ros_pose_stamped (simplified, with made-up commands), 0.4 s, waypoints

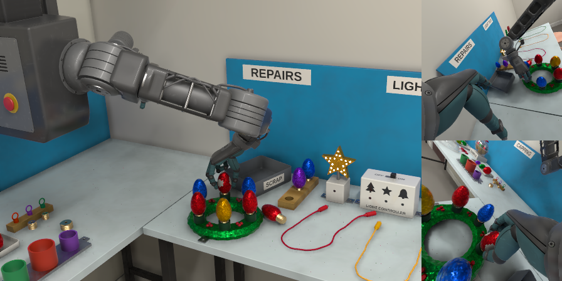R 434 -298 898, 1 1 -100, -45 89 0, 36, tips 15 20 124, 24 71 125, 7 71 125, -10 44 55. L 456 -61 1126, 0 -3 -100, -61 79 -2, 96, tips 15 12 123, 21 -106 124, 4 -106 125, -13 -107 122. Camera -809 -1073 1610, 78 51 -36, 53 -85 -6
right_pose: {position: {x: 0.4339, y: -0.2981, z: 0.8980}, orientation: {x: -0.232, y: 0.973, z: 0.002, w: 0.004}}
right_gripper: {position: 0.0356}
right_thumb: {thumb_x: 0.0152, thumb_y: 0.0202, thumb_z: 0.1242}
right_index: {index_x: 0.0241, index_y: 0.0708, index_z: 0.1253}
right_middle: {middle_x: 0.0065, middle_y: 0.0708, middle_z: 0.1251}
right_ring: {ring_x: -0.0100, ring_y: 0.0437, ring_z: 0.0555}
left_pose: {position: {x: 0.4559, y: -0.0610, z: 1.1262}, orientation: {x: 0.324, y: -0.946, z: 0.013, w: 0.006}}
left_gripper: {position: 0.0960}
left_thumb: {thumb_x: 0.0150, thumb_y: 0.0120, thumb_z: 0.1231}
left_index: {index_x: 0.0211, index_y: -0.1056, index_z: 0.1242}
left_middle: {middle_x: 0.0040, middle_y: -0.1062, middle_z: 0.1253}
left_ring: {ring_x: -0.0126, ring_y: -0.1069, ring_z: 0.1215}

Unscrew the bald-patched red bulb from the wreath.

right_pose: {position: {x: 0.4331, y: -0.2985, z: 0.8982}, orientation: {x: -0.621, y: 0.784, z: -0.001, w: 0.004}}
right_gripper: {position: 0.0207}
right_thumb: {thumb_x: 0.0189, thumb_y: 0.0581, thumb_z: 0.1101}
right_index: {index_x: 0.0218, index_y: 0.0507, index_z: 0.1191}
right_middle: {middle_x: 0.0057, middle_y: 0.0511, middle_z: 0.1171}
right_ring: {ring_x: -0.0100, ring_y: 0.0430, ring_z: 0.0557}
left_pose: {position: {x: 0.4557, y: -0.0610, z: 1.1262}, orientation: {x: 0.324, y: -0.946, z: 0.013, w: 0.007}}
